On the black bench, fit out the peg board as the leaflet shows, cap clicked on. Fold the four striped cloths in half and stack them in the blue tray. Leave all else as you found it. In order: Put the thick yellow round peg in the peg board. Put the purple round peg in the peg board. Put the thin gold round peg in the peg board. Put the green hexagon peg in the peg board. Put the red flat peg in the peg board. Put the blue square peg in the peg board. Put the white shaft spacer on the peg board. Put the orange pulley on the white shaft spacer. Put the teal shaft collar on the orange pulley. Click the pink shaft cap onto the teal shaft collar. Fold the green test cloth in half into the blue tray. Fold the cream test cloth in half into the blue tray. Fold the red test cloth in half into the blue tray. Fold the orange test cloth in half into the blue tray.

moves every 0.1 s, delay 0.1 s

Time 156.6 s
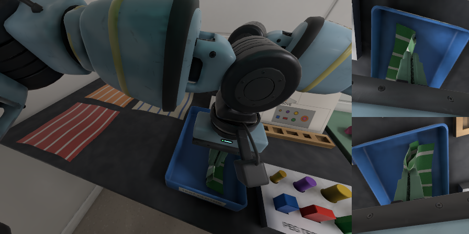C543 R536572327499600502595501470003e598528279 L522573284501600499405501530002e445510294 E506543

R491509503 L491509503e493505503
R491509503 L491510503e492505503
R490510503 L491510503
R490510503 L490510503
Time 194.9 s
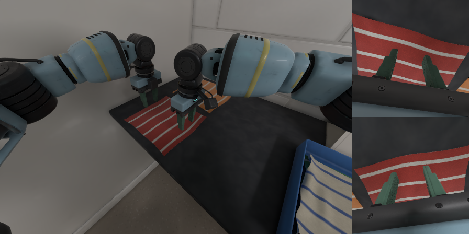C543 R509583326500600500434500425047e576526286 L473583357500600500566500575046e421534300 E506543

L500501501500501500500
hold
hold
R499503501e500498499 L500504500
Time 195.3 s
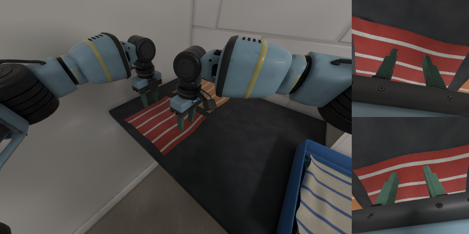C543 R508583326500600500433500425047e576526286 L473583357500600500567500575046e421534300 E506543

R498507501 L500508501
R497512502 L500512503500500501500
R497514502500500499500 L500514504
R498512501 L500513502500500501500
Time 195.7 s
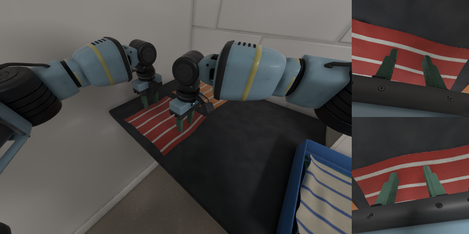C543 R507588326501600500433500425047e574527287 L473588358499600500567501575046e422536300 E506543

R499508501 L500509501
R499506500 L500506500
R500506500 L500506500
R500506500 L500505500
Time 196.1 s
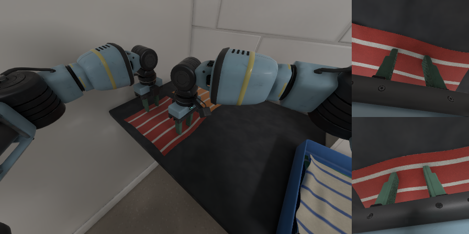C543 R507591327501600500433500425047e573529287 L473591358499600500567501575046e423538300 E506543

R500504500 L500505500
R500502500
hold
hold
R500502500500500500494 L500501501499500500494
